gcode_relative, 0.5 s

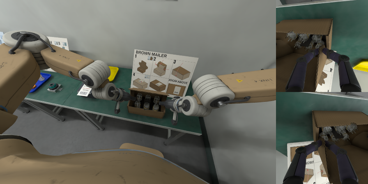R 389 -77 121, 47 26 -84, -9 96 25, 0, tips 0 -7 145, 0 7 146. L 388 123 121, 47 -26 -85, 7 96 -26, 1, tips 0 9 145, 0 -9 147. Base. Head 12 52. Camera 94 16 591, 60 13 -79, 21 -98 0

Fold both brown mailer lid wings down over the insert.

T2 G91 G1 X0.0 Y0.0 Z0.0 A0.0 B0.0 C0.0 S17.3
T2 M100 (thumb) 0.0 8.7 1.3
T2 M100 (index) 0.0 -4.4 0.2
